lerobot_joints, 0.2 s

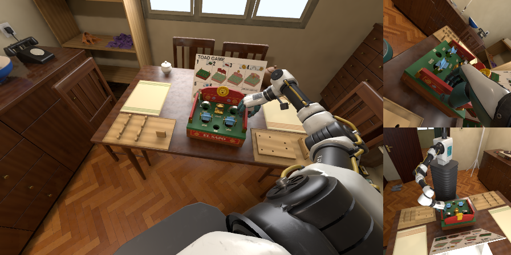R joints 15 66 69 101 -79 -77, 409 -568 131, 9 0 -100, 59 80 5, 25, tips 15 26 124, 21 68 126, 3 65 126, -13 63 122, -29 65 109. Torso joints 347. Base. Head -30 48. Camera 76 -46 684, 55 -33 -77, -50 -87 1
{"j1.pos": 14.8, "j2.pos": 66.3, "j3.pos": 69.0, "j4.pos": 101.0, "j5.pos": -79.0, "j6.pos": -76.5, "grip.pos": 26, "thumb_x.pos": 14.6, "thumb_y.pos": 26.3, "thumb_z.pos": 124.4, "index_x.pos": 20.9, "index_y.pos": 67.8, "index_z.pos": 126.2, "middle_x.pos": 3.4, "middle_y.pos": 64.6, "middle_z.pos": 126.0, "ring_x.pos": -12.7, "ring_y.pos": 62.6, "ring_z.pos": 121.9, "little_x.pos": -28.6, "little_y.pos": 64.9, "little_z.pos": 108.9, "t1.pos": 347.3, "forward.pos": 0.0, "left.pos": 0.0, "turn_left.pos": 0.0, "pan.pos": -30.0, "tilt.pos": 48.1}

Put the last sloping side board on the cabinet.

{"j1.pos": 14.8, "j2.pos": 66.3, "j3.pos": 69.0, "j4.pos": 101.0, "j5.pos": -79.0, "j6.pos": -76.5, "grip.pos": 26, "thumb_x.pos": 15.1, "thumb_y.pos": 26.5, "thumb_z.pos": 124.3, "index_x.pos": 21.0, "index_y.pos": 67.1, "index_z.pos": 125.5, "middle_x.pos": 4.4, "middle_y.pos": 66.6, "middle_z.pos": 125.0, "ring_x.pos": -13.0, "ring_y.pos": 67.0, "ring_z.pos": 121.4, "little_x.pos": -28.2, "little_y.pos": 68.6, "little_z.pos": 109.4, "t1.pos": 347.3, "forward.pos": 0.0, "left.pos": 0.0, "turn_left.pos": 0.0, "pan.pos": -29.9, "tilt.pos": 48.1}
